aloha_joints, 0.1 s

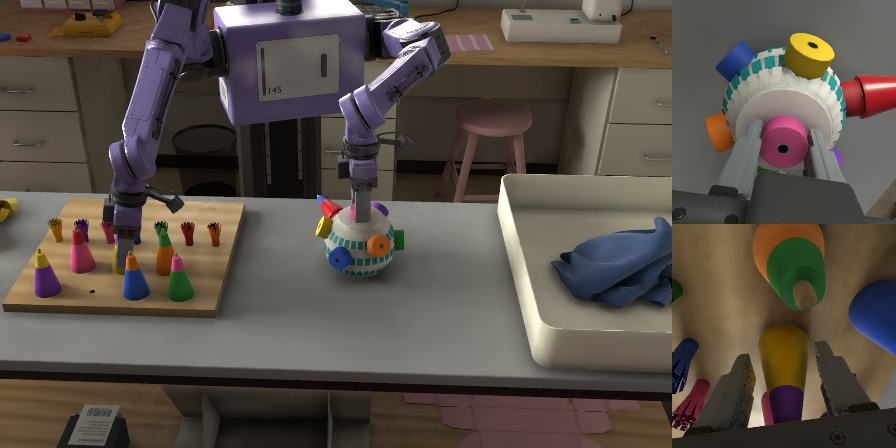R joints 135 2 -25 94 19 -49 85, 503 -456 54, -3 -20 -98, 99 -12 -1, 55. L joints 106 1 71 51 82 104 93, 600 -2 133, 0 0 -100, -98 19 0, 40. Torso joints 627. Base. Camera 1866 -440 940, -81 25 -53, 29 96 0
[1.849, 0.016, 1.234, 0.894, 1.427, 1.809, 1.630, 0.43, 2.364, 0.042, -0.439, 1.633, 0.333, -0.854, 1.490, 0.59, 0.627, 0.000, 0.000, 0.000]

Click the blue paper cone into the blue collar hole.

[1.841, 0.015, 1.232, 0.893, 1.425, 1.802, 1.634, 0.34, 2.363, 0.043, -0.439, 1.631, 0.333, -0.857, 1.491, 0.39, 0.626, 0.000, 0.000, 0.000]
